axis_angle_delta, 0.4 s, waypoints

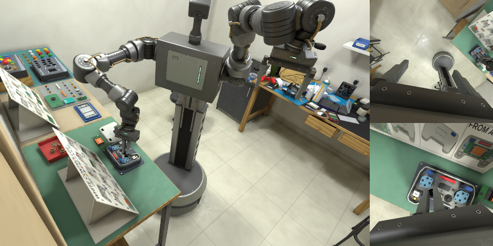R 494 -141 69, 34 5 -94, 15 -99 0, 11. L 481 412 617, 0 0 -100, 0 -100 0, 110. Camera 1126 328 914, -74 -21 -63, -37 92 12

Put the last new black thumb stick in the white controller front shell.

right position: 0.0 0.0 -2.2; rotation: 0.14 -0.81 0.56 0.1; gripper: 0.8
left position: 0.0 0.0 0.0
